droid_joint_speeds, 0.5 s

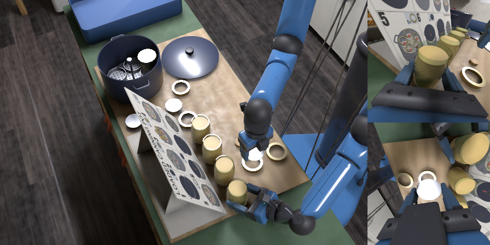R joints -37 25 81 0 -110 -53, 468 79 129, -5 -3 -100, 100 0 -5, 61. L joints 17 18 50 75 -76 71, 575 150 50, 40 -86 -33, -91 -42 0, 67. Torso joints 829. Base. Camera 934 607 1288, -23 -52 -82, -87 49 -6

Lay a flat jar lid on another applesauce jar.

[-0.02, 0.77, -1.29, 0.00, 0.53, -0.38, 0.39, 0.00, 0.00, 0.00, 0.00, 0.00, 0.00, 0.39, 0.000, 0.000, 0.000, 0.000]
